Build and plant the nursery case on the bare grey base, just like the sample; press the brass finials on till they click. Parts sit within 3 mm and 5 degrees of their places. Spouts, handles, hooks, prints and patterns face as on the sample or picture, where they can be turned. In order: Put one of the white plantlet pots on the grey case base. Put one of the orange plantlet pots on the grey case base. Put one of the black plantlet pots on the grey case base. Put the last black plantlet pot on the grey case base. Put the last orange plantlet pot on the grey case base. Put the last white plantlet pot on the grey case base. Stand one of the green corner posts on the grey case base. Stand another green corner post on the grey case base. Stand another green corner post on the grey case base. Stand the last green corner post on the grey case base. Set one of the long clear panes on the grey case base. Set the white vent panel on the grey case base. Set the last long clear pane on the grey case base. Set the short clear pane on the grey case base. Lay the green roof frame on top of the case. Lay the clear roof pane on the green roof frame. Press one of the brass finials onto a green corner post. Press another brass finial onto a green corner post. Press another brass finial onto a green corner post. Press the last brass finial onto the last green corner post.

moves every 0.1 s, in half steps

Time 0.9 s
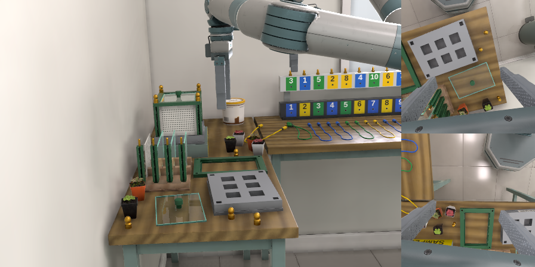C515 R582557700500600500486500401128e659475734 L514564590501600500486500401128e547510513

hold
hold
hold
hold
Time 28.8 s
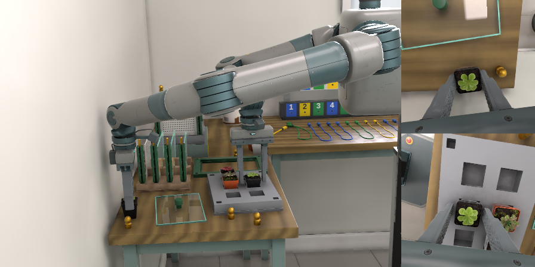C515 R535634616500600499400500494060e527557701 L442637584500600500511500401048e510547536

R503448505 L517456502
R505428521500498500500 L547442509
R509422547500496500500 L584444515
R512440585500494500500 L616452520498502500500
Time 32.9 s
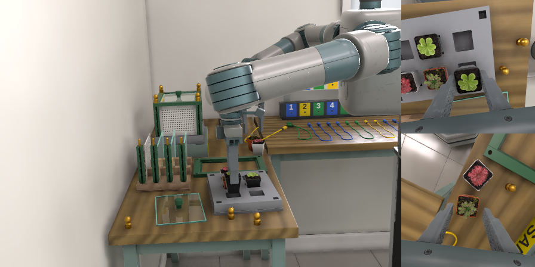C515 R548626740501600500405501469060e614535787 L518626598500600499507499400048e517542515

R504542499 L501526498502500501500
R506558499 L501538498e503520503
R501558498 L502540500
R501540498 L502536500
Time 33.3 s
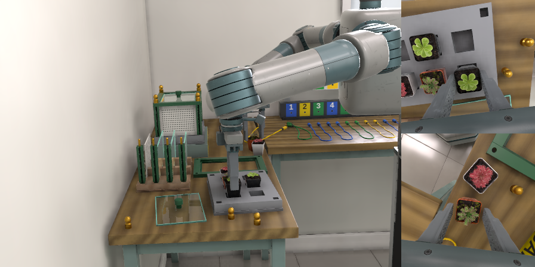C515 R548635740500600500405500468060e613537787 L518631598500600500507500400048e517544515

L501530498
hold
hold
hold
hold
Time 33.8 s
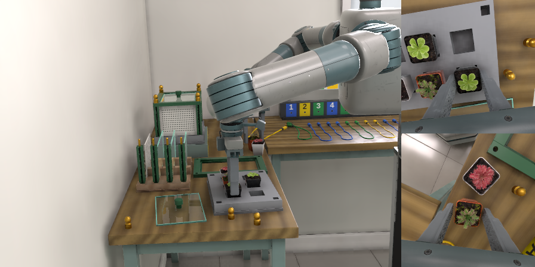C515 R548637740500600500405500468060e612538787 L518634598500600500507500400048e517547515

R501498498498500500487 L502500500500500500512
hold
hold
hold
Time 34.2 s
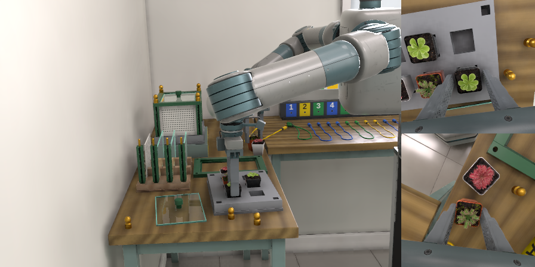C515 R548637740500600499405499468048e612537787 L518635598500600500507500400060e517547515

R502486500 L501484498
R501464498 L501462498
R501432498 L490438500
R501400496 L471422509
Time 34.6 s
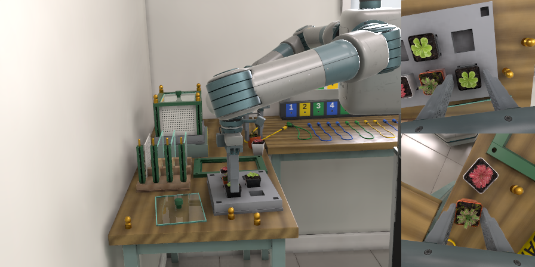C515 R548633740500600499405499468048e614536787 L518630598500600500507500400060e517544515

R500384484502502500500 L441432518500502500500
R497382460502504500500 L405456533500506500500
R491404426500506500500e449476494 L381484543e474480556
R485438395500508500500e412480486 L365500547498508500500
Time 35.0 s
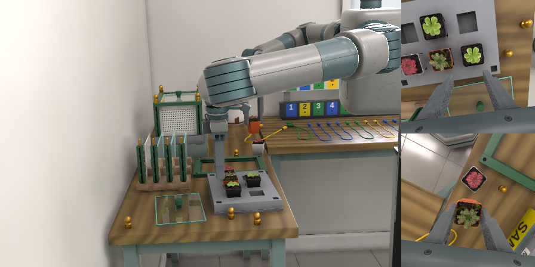C515 R548615735499600500405499470048e614533787 L506622602500600500504500400060e514539519

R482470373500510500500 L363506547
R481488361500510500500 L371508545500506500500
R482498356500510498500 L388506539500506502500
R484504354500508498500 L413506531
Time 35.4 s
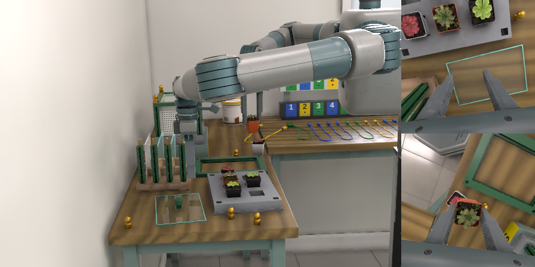C515 R544612715499600500403499475048e594531783 L485623609501600500501500400060e510539530

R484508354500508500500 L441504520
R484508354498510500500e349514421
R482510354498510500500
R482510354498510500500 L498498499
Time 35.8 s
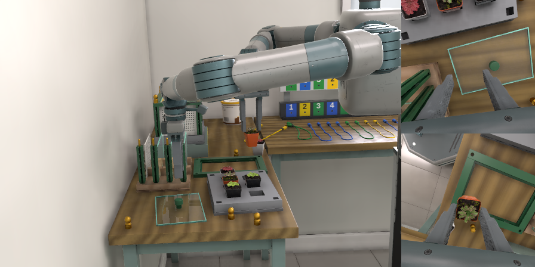C515 R541613693500600500402500480047e570534771 L477624612500600500500500400060e509539535

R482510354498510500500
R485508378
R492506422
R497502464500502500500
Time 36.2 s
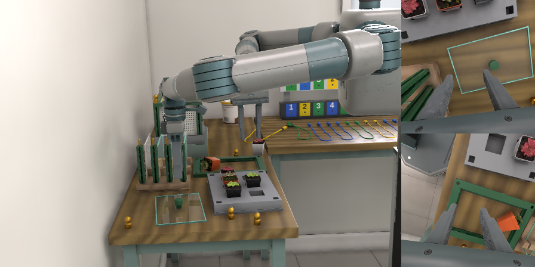C515 R539615673500600500401500484047e552537756 L477624612500600500500500400060e509539535

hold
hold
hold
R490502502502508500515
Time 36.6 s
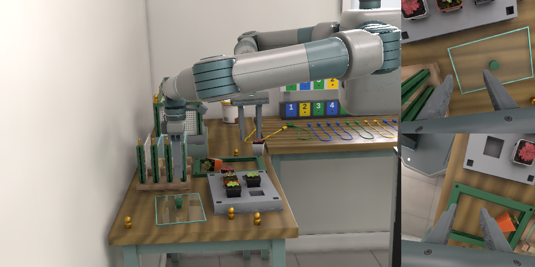C515 R539615671500600500401500485047e551537754 L477624612500600500500500400060e509539535

R479506505505518497500
R461512509507530494500
R449514512511538493500
R440518514511544493500
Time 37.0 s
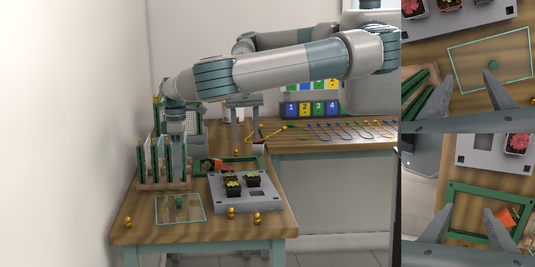C515 R534617673503600503400503498062e549538753 L477624612500600500500500400060e509539535

R436518515513548493500
R433520514515548492500
R433518514515548494500
R433520514518548496500
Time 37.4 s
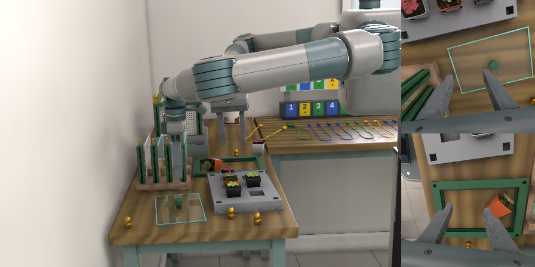C515 R523620675509599509403507524062e545540748 L477624612500600500500500400060e509539535

R432520516518550496500
R428522517518550498500e466504453
R422524519518548498500
R430524517518544500500
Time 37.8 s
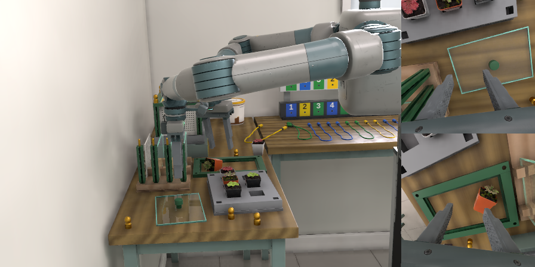C515 R511624678515598515413505550062e540540741 L477624612500600500500500400060e509539535

R442524514516540500500
R461522509515532501500
R475518508511524502500
R488512503
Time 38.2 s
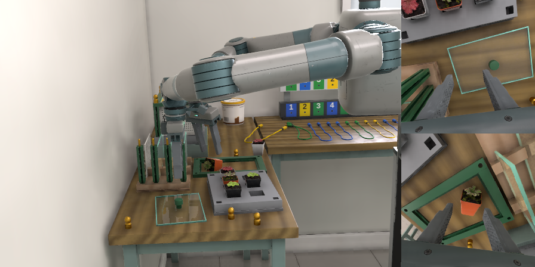C515 R503628679519596520425501566062e537542734 L477624612500600500500500400060e509539535

hold
hold
hold
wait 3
R504498501
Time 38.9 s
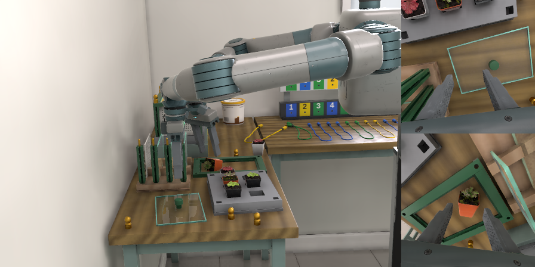C515 R502629679519596521427500568062e536543734 L477624612500600500500500400060e509539535

R505498503
hold
hold
hold
hold
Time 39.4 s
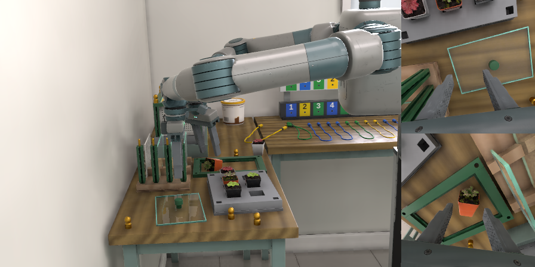C515 R503629680519596521426500568062e536543734 L477624612500600500500500400060e509539535

R500516500500502500500
R500532500
R502550500500504500500
R502556500500502500500
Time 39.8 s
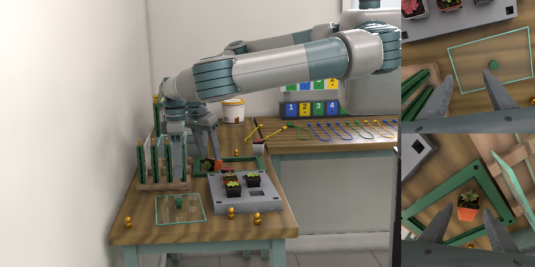C515 R503634680520596520427500569062e536545734 L477624612500600500500500400060e509539535

R502552500
R502544500
R501528498
hold
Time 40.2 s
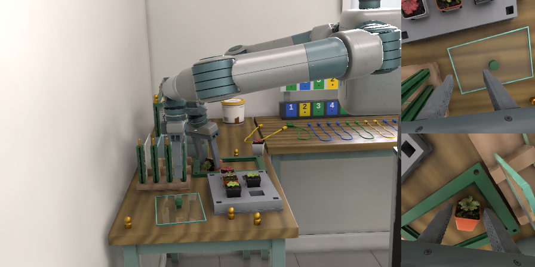C515 R503641680520596520428500569062e537550732 L477624612500600500500500400060e509539535

hold
hold
hold
R502498501500500500485
hold
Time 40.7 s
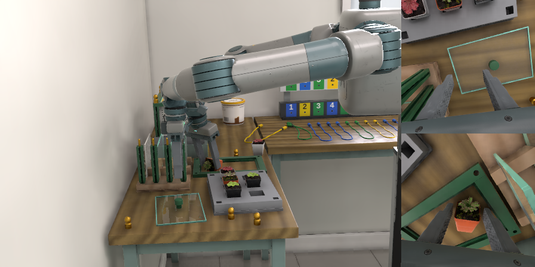C515 R503641680520596520428500569048e537550732 L477624612500600500500500400060e509539535

hold
hold
R502494500
R502474500
R502452500499500502500
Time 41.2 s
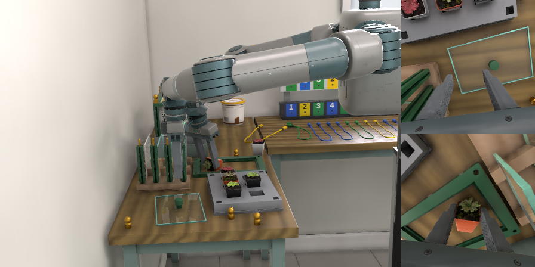C515 R503641680520596520428500569048e537550732 L477624612500600500500500400060e509539535

R504446501490500511500
R508452500482500519500
R511468504473500525500
R513478503466500531500
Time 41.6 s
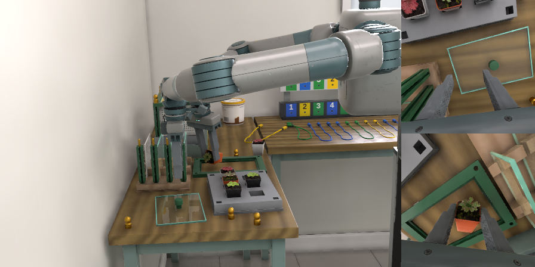C515 R503633680512598513427500569048e541546740 L477624612500600500500500400060e509539535

R514484505463500534500
R516488506463500534500
R516488506463500536500
R515490505463500536500
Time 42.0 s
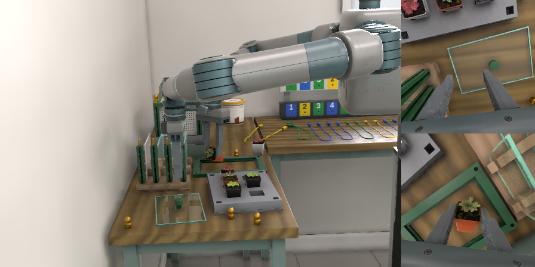C515 R505631681494600493427500569048e554547756 L477624612500600500500500400060e509539535

R513490503461500536500
R513490503461498536500
R511490504461498536500e607520567
R511492502463500536500
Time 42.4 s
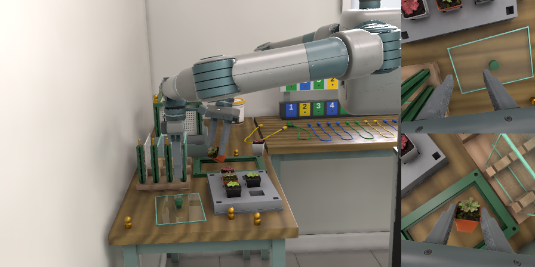C515 R507630682475593473427500568048e571551769 L477624612500600500500500400060e509539535

R511492502463500536500
R513492503463500536500
R515492505463500536500
R518494506461500536500
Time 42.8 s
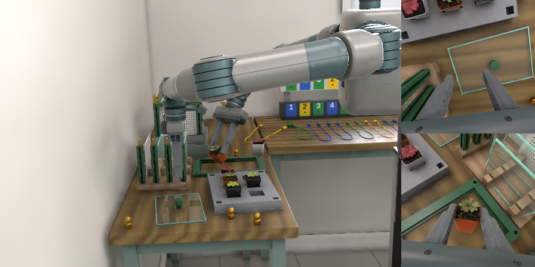C515 R508629683459579455427500568048e588555777 L477624612500600500500500400060e509539535

R516494506461500536500
R516494506461500536500
R514494505465500535500
R514496505469500532500
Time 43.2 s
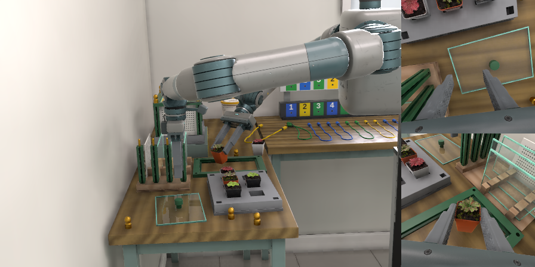C515 R510629684445559441427501568048e603558781 L477624612500600500500500400060e509539535

R513506503475500524500
R511514504483500516500
R508514500
hold
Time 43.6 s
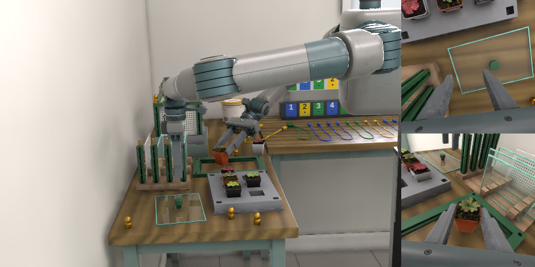C515 R512630685440546435427501568048e609563781 L477624612500600500500500400060e509539535

hold
hold
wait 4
R503498495
hold
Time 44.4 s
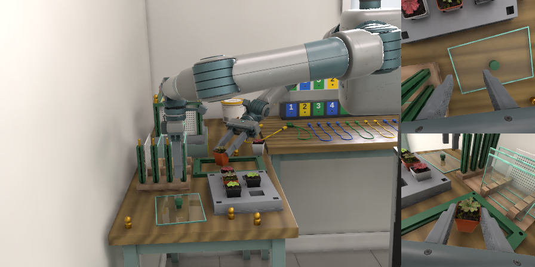C515 R512631685439545435427500568048e610564781 L477624612500600500500500400060e509539535

hold
R501498496
hold
hold
R507484486502494500500
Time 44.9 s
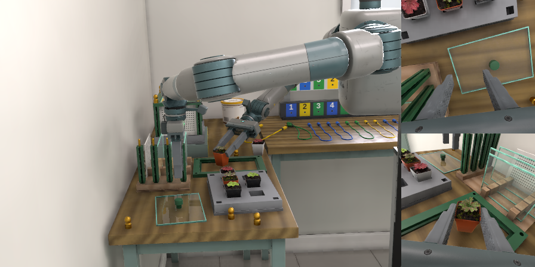C515 R512631685439545435427500568048e610564781 L477624612500600500500500400060e509539535

R512472472504488499500
R517466461505480497500
R520470454507476496500
R521476450507474496500
